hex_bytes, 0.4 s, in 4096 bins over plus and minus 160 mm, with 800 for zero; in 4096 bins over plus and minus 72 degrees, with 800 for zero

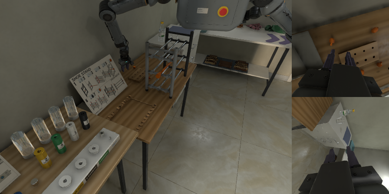R 673 394 1477, -42 50 76, -27 -87 42, 40. L -177 758 1352, -6 96 29, 81 -12 57, 36. Base. Camera 862, 0 62 78, 100 0 0

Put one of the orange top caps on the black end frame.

8008008008008008009358008008008008008009E67F28AC7CE
